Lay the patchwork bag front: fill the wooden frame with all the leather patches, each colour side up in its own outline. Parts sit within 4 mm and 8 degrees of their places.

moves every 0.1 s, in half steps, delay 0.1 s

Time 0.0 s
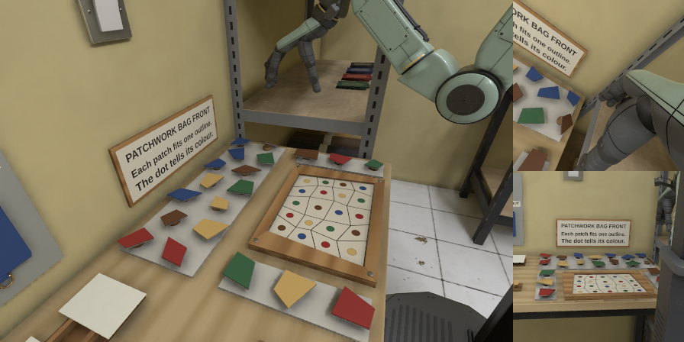C532 R526550442500600500412500547115t519487648i527625649m505626650r484626645e606543386

hold
Rm500498500
Ri497500500m500477498r500488501
Ri495500500m501448482r500451492
Ri493500499m502436455r502430465
Rm502455450r503442438
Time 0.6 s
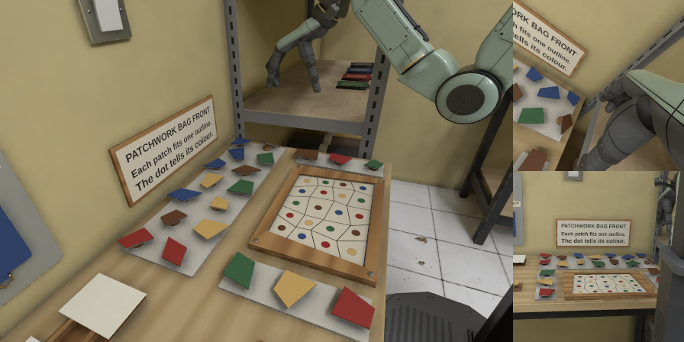C532 R526550442500600500412500547091t519487648i522623649m506571629r483574635e606543386

Rm502481466r503474446
Rm501496487
Rm500499493r500500491
Ri500501500m500500494r500500498
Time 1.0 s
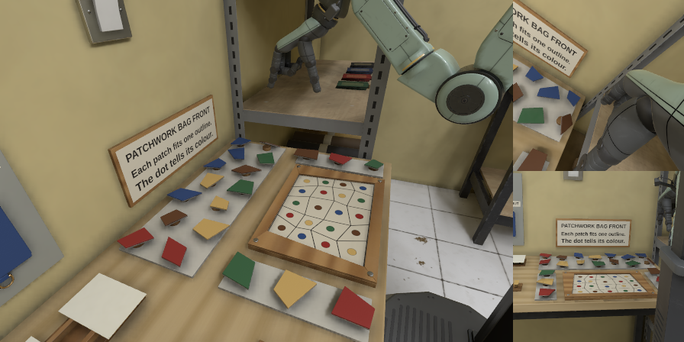C532 R526550442500600500412500547081t520487647i520621650m508553595r486548581e606543386

R498504499500502500500t500503501i500497500
R494508495500504500500t500507501i500493500
R485520491500512500500t500510501i500491500
R473534482502520501500t500511500i500491500
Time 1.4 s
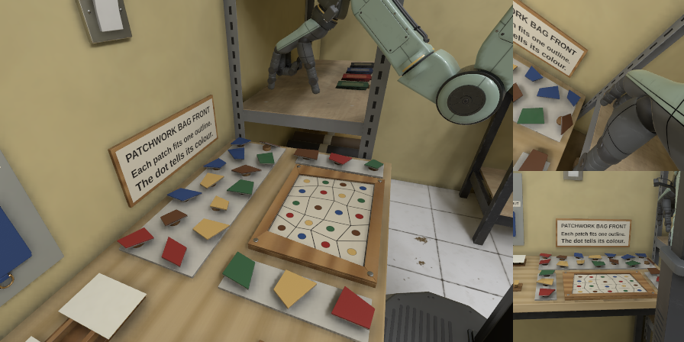C532 R525551442500600500413500550072t520492649i520615650m508553590r486548580e606544385

R463550476502528501500t500510500i500490500
R455562470502534501500t500510500i500490498
R455562470502534501500t500510500i500489492
R461554475500530503500t500510495i501490486
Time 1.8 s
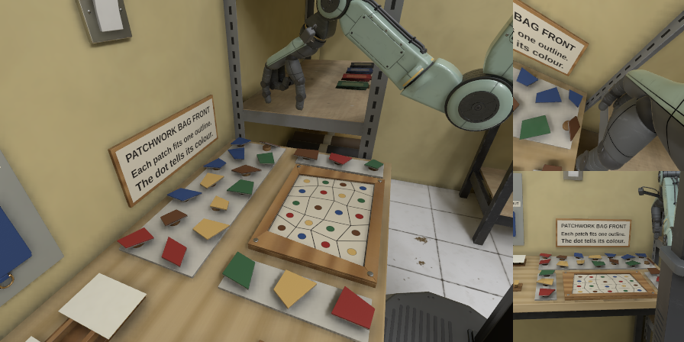C532 R516563436500600500426500568052t520506649i520601649m508553590r486548580e607545379

R473538482500522503500t501511488i502491484
R484522488502512501500t501510484i502492489
R492510494502506501500t501507486i501496495
Rt501504491i500497498
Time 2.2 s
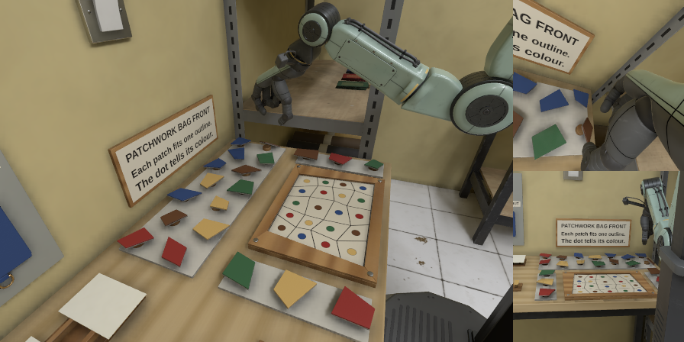C532 R511570433499600501437499577031t521520635i522588631m508553590r486548580e606545377

Rt501504496
Rt500504499i500499500
Rt499499501
Rt500504500i501494498m500500498r500500498 B500500503
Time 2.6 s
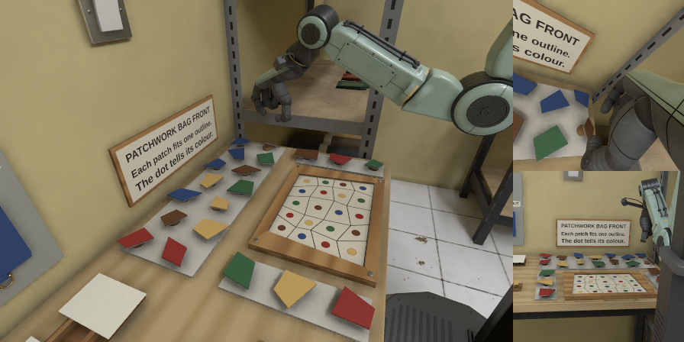C532 R511570433499600501437498578026t522525629i522587630m508553590r486548580e606545377

Rt501500499i500499500m500500499r501500500 B499500511
Rt501503498i500498499r500500499 B497500523
R500500497t500500499i499503501m500500501r500500501 B496500534
B496500543
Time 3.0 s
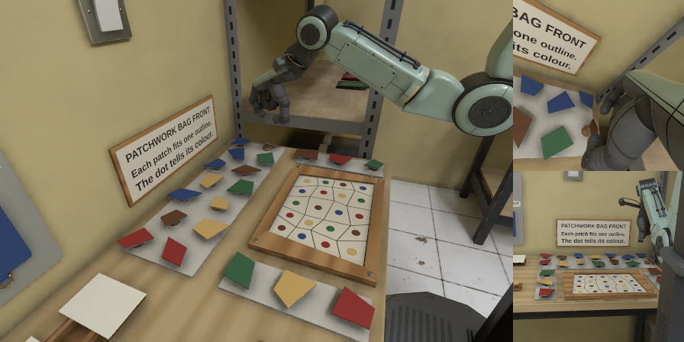C532 R508570426499600501434498575023t522527628i523584629m508553589r487548579e606545374

Rt500499501 B495500551
B494500557
R498500499 B493500560
B493500562
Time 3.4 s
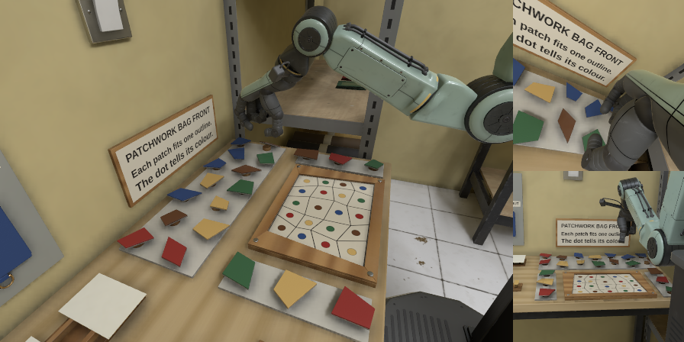C532 R501570402499600501423498563024t522526629i522586630m508553589r487548580e606545365

B493500561
B494500558
B495500553
B495500547
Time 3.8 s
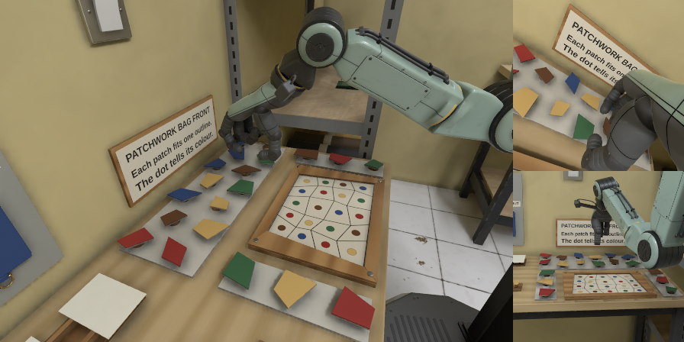C532 R497570373498600501412498548024t522526629i522586630m508553589r487548580e607545357

B496500538
R502500501 B497500528
R500500503 B498500517
R499500504
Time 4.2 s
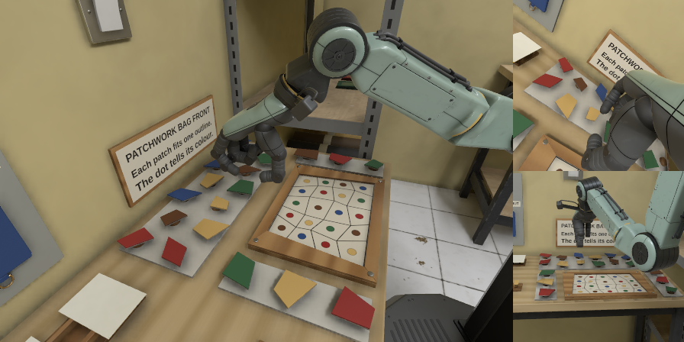C532 R498570356498600501408498538024t522526629i522586630m508553589r487548580e609545353

hold
hold
hold
hold
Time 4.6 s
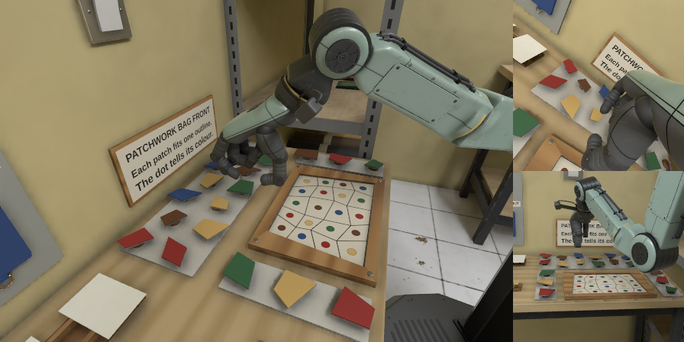C532 R498570356498600501408498538024t522526629i522586630m508553589r487548580e609545353

R495506504499498502500
R489514511496496502500
R476528522493490502500
R461542531489484504500
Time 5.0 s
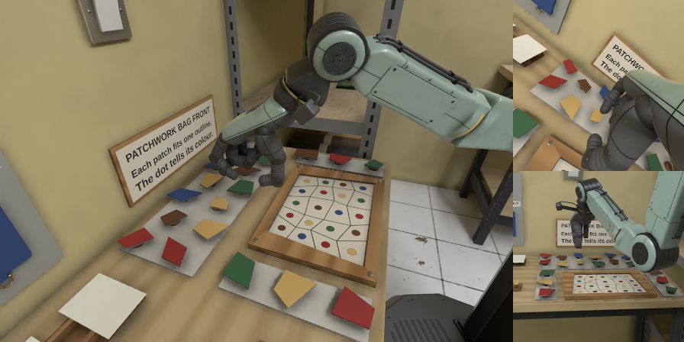C532 R495574359497600498406498534024t522526629i522586630m508553589r487548580e608545354

R450558542484480505500
R442566549480478507500
R446562547482480507500
R456550537485484506500
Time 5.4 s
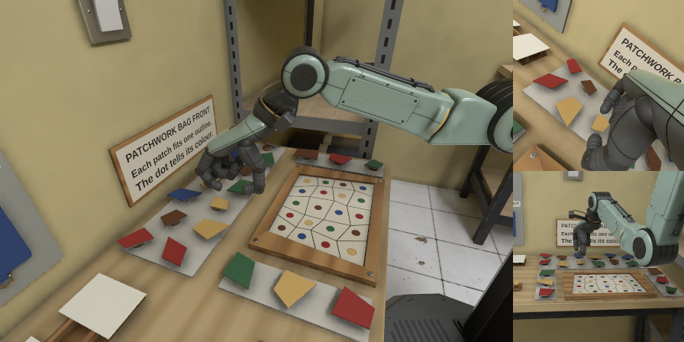C532 R485585366496599486402499521024t522526629i522586630m508553589r487548580e601542360

R470532525491488505500
R485518513495494504500
R495508506
hold
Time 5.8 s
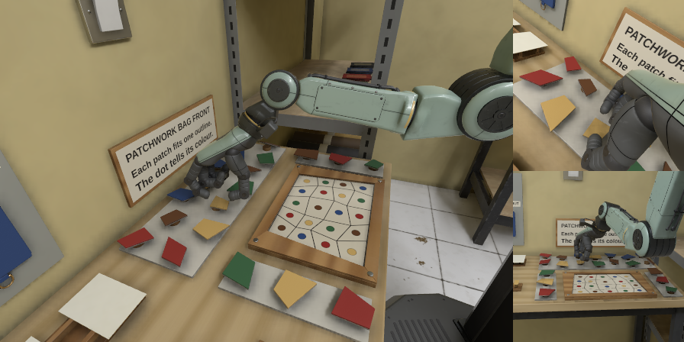C532 R479592371495598479401498514024t522526629i522586630m508553589r487548580e596540363

hold
hold
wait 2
R500500497
hold
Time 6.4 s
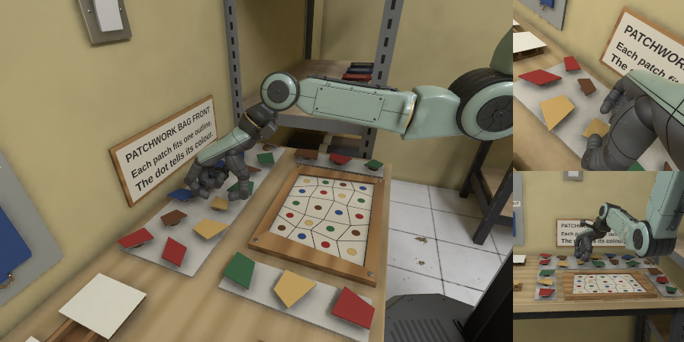C532 R479592371495598479401498514024t522526629i522586630m508553589r487548580e596540363

hold
hold
R500506500500498500500
R500514500
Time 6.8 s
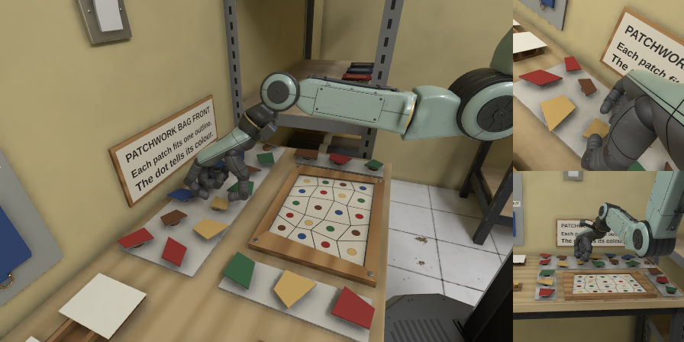C532 R479592371495598479401498514024t522526629i522586630m508553589r487548580e596540363

R500516500
R500512500
R500508500
R500506500t500502500i500498500
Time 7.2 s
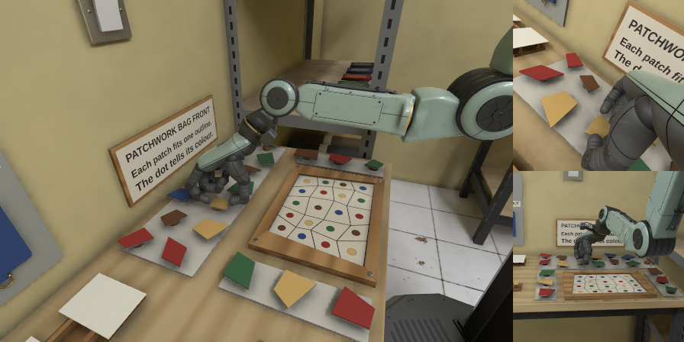C532 R479595371495598479401498513024t522526629i522586630m508553589r487548580e596540363

Rt500505500i500495500
hold
Rt500504500i501495500
Rt500499500i500499500
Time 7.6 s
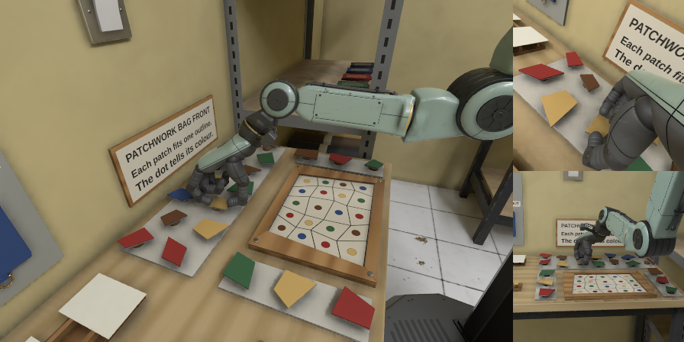C532 R479596371495598479401497513018t522530629i523582631m508553589r487548580e596540363

Rt500500499i500497499m500500499r500500499
Rt501503498i501495498m500500496r500500496
Rt501506497i501494497
Rm500500496r500500496
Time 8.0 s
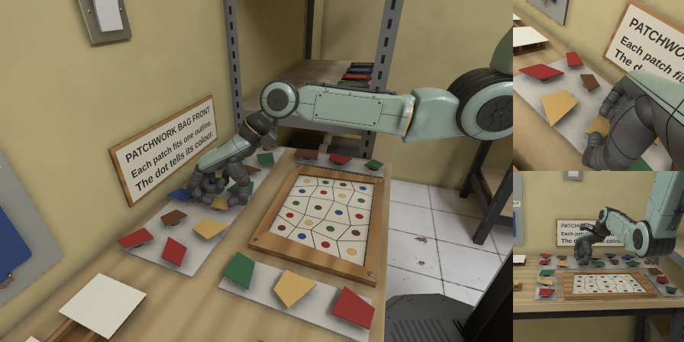C532 R479596371495598479401498513018t523529629i523581630m508553586r487548577e596540363

R500496500t500508497i501492497m500500496r500500497
R500492500t500507498m500500496r500500497
R500486500m500500496r500501497
R503480500m500500496r500501497
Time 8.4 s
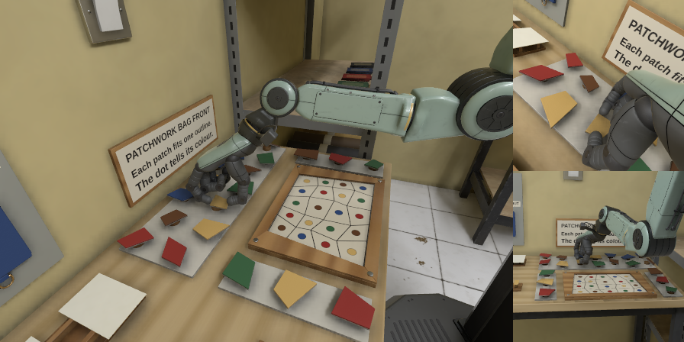C532 R479594371495598479401498513018t523530629i523582630m508553581r487549573e596540363

R507480498500508500500
R515486494500518500500m500500497r500501497
R531490489500534500500
R544494486500546500500m500501498r500501498
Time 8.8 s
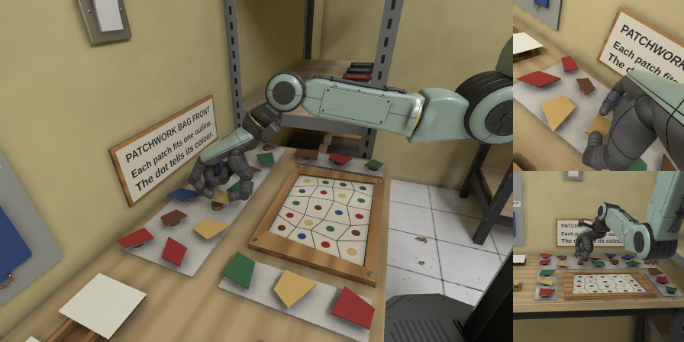C532 R484590369491598480405498532018t523530629i523582630m508553577r486550569e602543360

R549496485500552500500r500501498
R551496483500554500500
R549498482500554500500
R548500484500554500500
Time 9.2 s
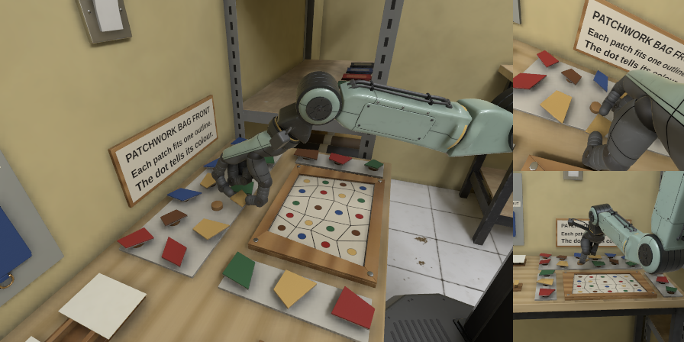C532 R493590366484597484422497563019t523530629i523582630m508554576r486551567e614546355

R551502483501556498500
R553502483500556497500
R555502481500560497500
R557506481500564497500
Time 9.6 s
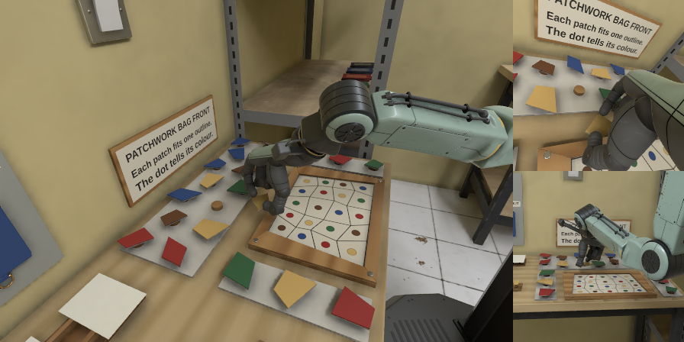C532 R506590363478597493462498593019t523530629i523582630m508554576r486551567e619547352

R561510479501568498500
R565512477500572497500
R564512476500570497500
R557512478500566497500
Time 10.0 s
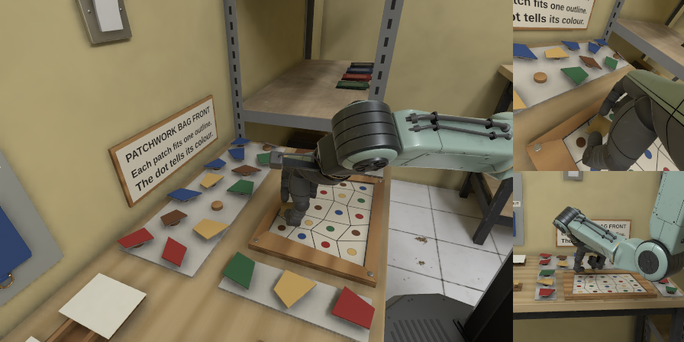C532 R519592359477597504507498600019t523530629i523582630m508554576r486551567e616546349

R543514483500550497500
R526516490498530496500
R514512495498514496500
R506506499500506497500
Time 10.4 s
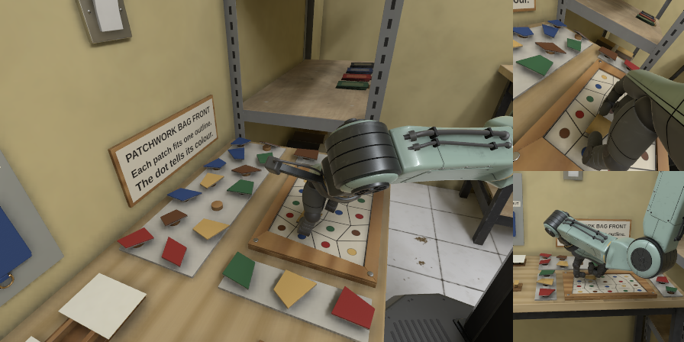C532 R525594357479597509533498594019t523530629i523582630m508554576r486551567e613546347

hold
hold
R497502500500498500500
R497506500500496500500
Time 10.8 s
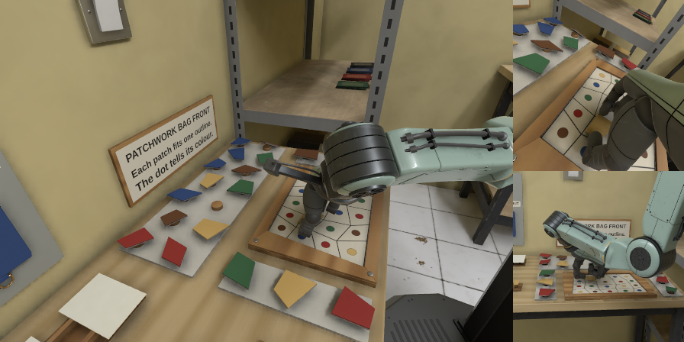C532 R525595357480597510534498594019t523530629i523582630m508554576r486551567e612545347

R500508500
R502508501499496502500
R499506502
R500506500
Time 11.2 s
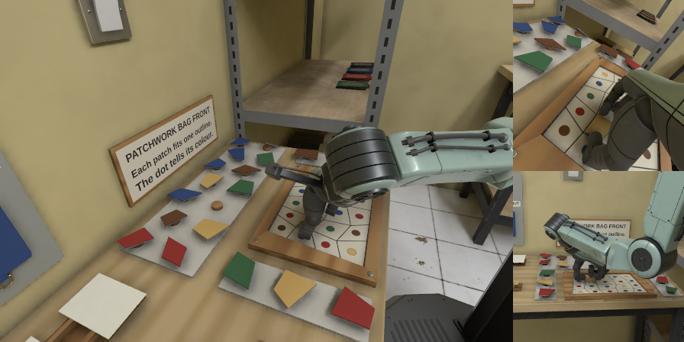C532 R525597357479597509531498595019t523530629i523582630m508554576r486551567e614546347

hold
hold
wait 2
R502500501
hold
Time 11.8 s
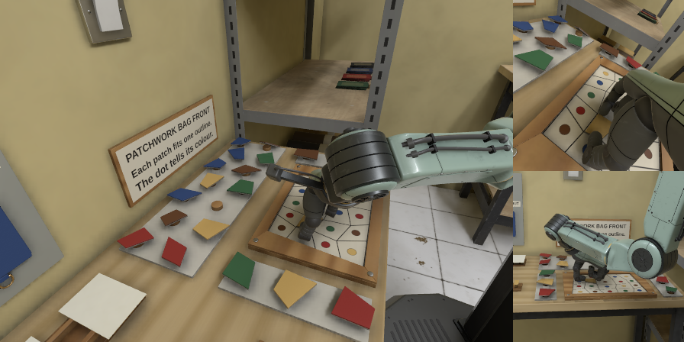C532 R525597357479597509531498595019t523530629i523582630m508554576r486551567e614546347

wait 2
Rt500504499i501496499
Rt501500500i500499500
Rt500499500i500501500
hold
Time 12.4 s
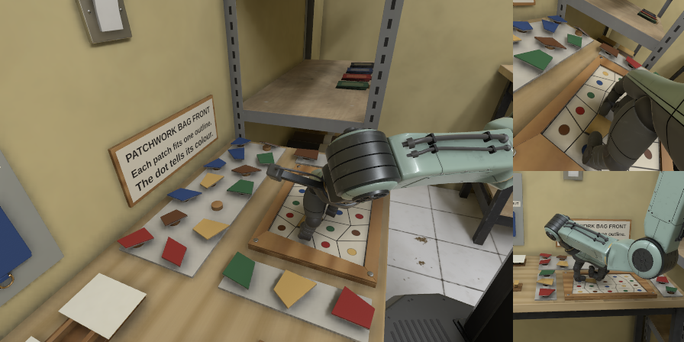C532 R525597357479597509531498595019t523530629i523582631m508554576r486551567e614546347

Rt500498500i500502500
Rt499496500i499505500m500499506r500498505
Rm500498509r500497508
Rm500498509r500498509
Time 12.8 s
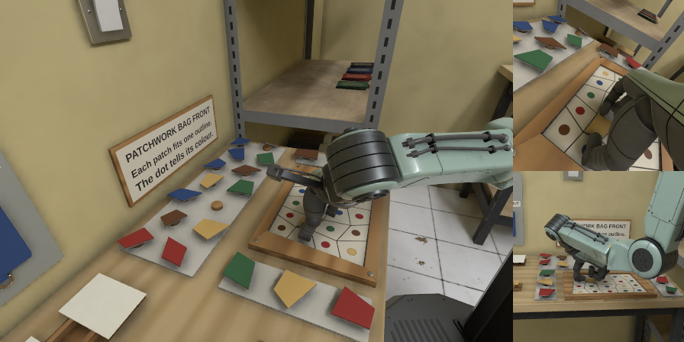C532 R525597357479597509531498595024t522526629i522585631m508553580r487550570e614546347

Rm500500507r500499507
Rr500500504
R500498500m500501503r500500502
R500492500r500500501
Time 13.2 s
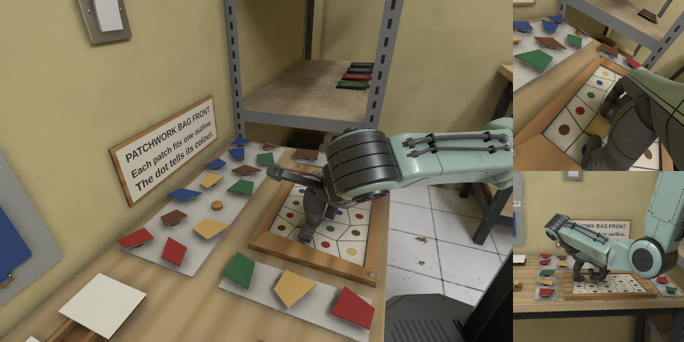C532 R525597357479597509531498595025t522525629i522587631m508552588r487548579e614546347

R500488500
R500484500
R493482500500498500500t500502499i500499499
R478480499502494501500t501504499i501496499m500500499r500500499
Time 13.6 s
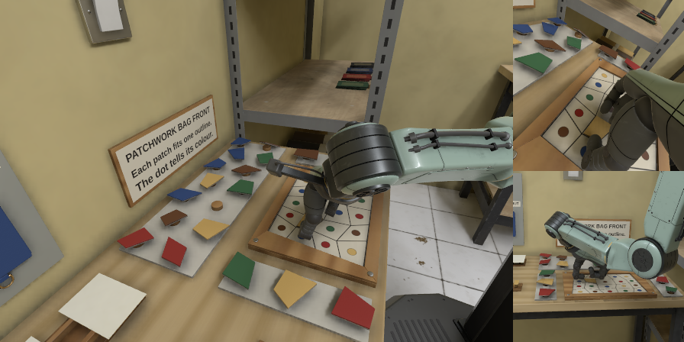C532 R525594357479597508530498595025t522525629i522587630m508553590r487548579e613546347

R455480496503484502500t500501500i500499500m500500501r500500501
R423484491505472506500t500503500i500497500m500500499r500500499
R399488488505464509500t500500501i500500501m500500501r500500501
R386490488507458510500
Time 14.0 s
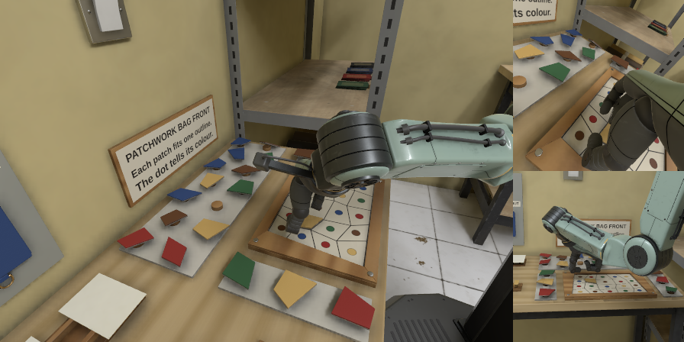C532 R509590355474596507512496599021t522529629i523584630m508553589r487548579e606544345

R380490489507456513500t500499500i500501500
R379492487506456515500
R378494485503456515500
R379496487503454515500
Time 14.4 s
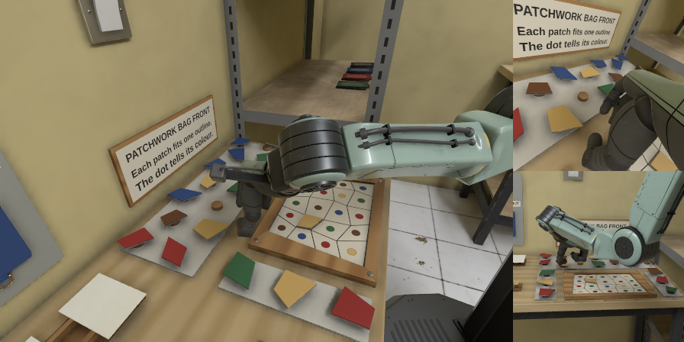C532 R485589353465594502484492598022t522528629i523585630m508552590r487548580e596540344

R379500487501454516500
R379504487501454516500
R385506489501456516500
R395506490499460514500
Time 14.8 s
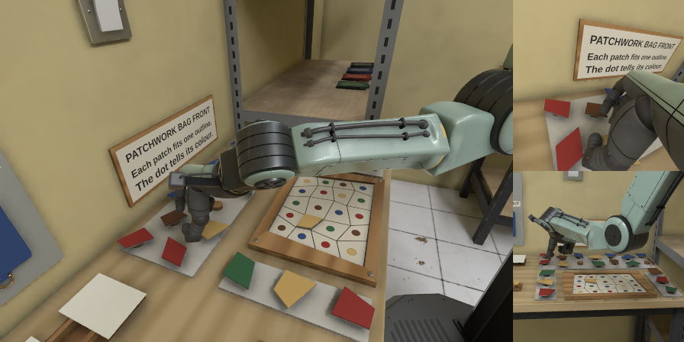C532 R458589349458590490453487587022t522528629i523585630m508552590r487548580e583534345

R413508491496468512500
R442514496497478508500
R471514498498488506500
R490508500
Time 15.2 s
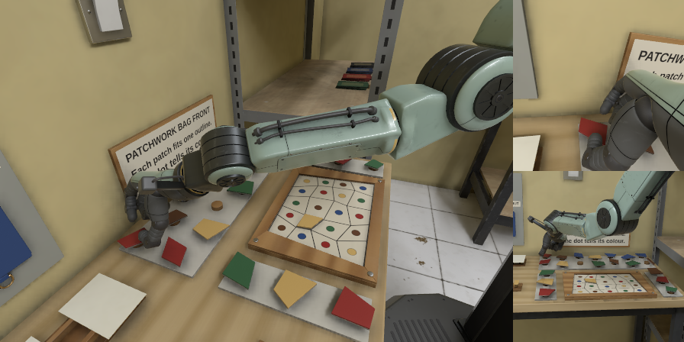C532 R442591347456587480436485576022t522528629i523585630m508552590r487548580e572527347

hold
hold
R501510498
R501518498500498500500
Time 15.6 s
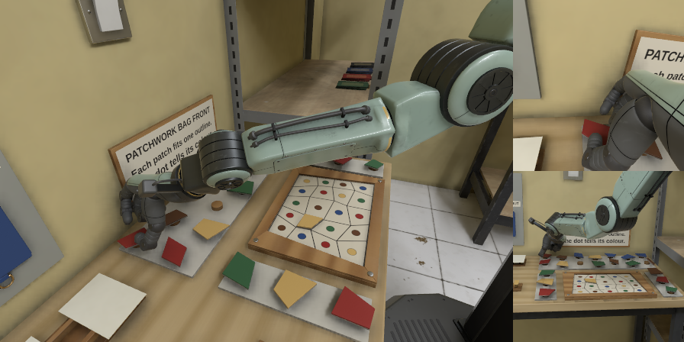C532 R441592347454587479436484575022t522528629i523585630m508552590r487548580e572527348

R501520498
R500516500
R500510500
R500506500t500502500i500499500
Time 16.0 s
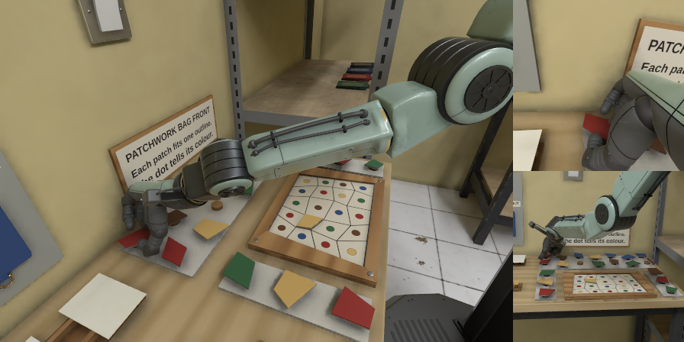C532 R441596347455587479435484575022t522528629i523585630m508552590r487548580e571526347

Rt500505500i500495500
hold
Ri500495500
Rt500498500i500499500m500500499
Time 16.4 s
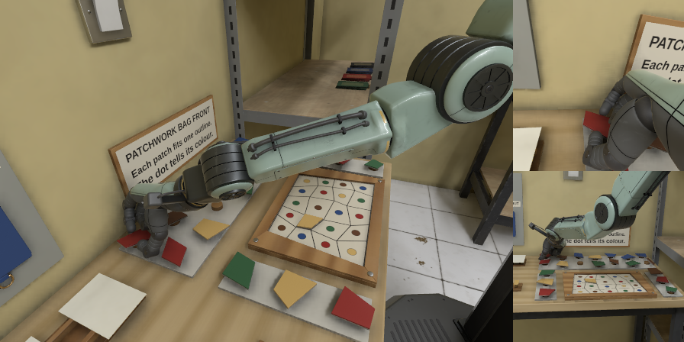C532 R441596347455587479435484575016t522531629i523581631m508552590r487548580e571526347

Rt500500499i500497499m500500498r500500498
Rt501503498i501495498m500499496r500500496
Rt501506498i501495498m500500496
Rt500507498i501493497m500500496r500500496
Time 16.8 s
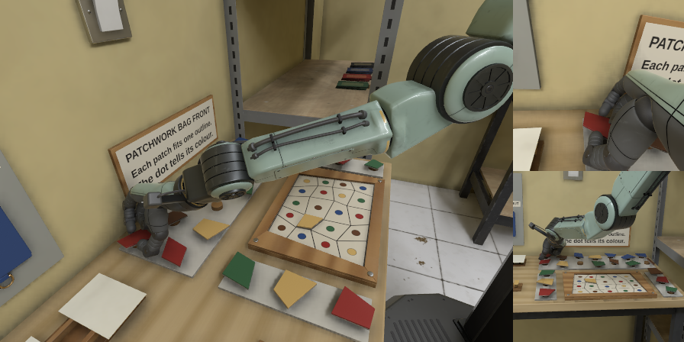C532 R441596347455587479435484575016t523531628i523580630m508552587r487548577e571526347

R500494500m500500496r500500497
R500488500t500506499m500500496r500500497
R500480500i501492497m500500496r500501497
R502476501500502500500m500500496r500501497
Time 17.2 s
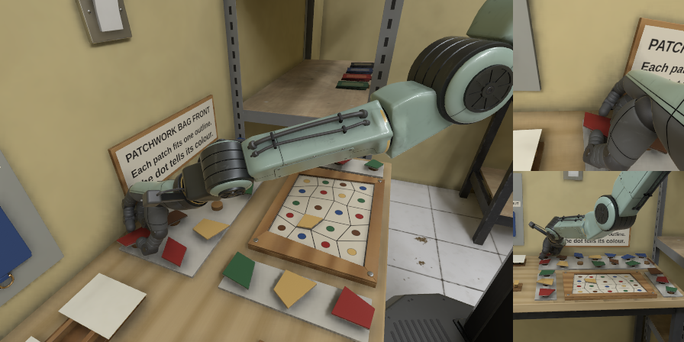C532 R441595347455587479435484575015t522532628i523580631m508552582r487548573e572526348

R513476503500508500500
R528482504500514500500m500500497r500501497
R554486509500528500500t500506498m500501497
R583490513500542500500r500501498
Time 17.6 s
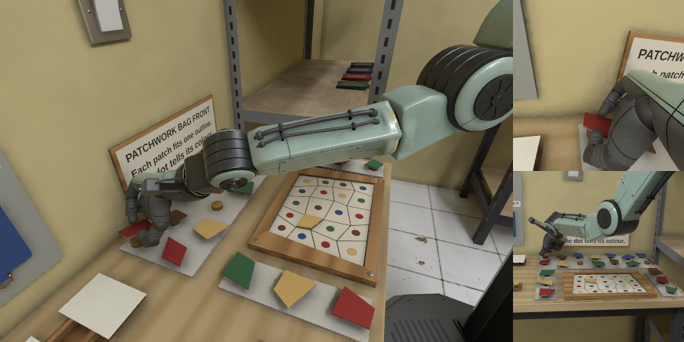C532 R448590348452587484445485582015t522532628i523580631m508553577r487550569e579531346

R602494515500552500500m500501499r500502499
R609498519500556500500r500502499
R611500520501558498500
R611502520501558498500
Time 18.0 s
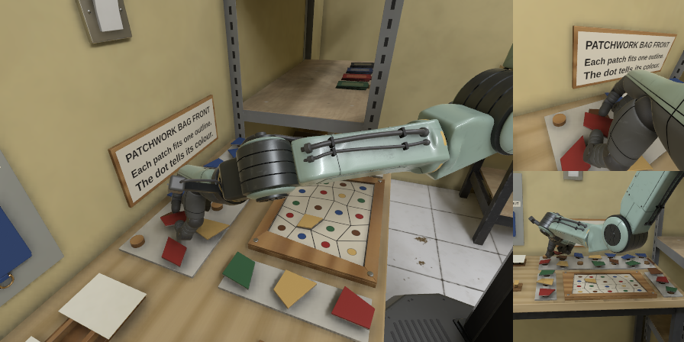C532 R471589353450586504482485597015t523533628i523580631m508554576r486552568e592538343

R609504519501558498500
R609508519501558498500
R609510519501558498500
R608512520501558498500
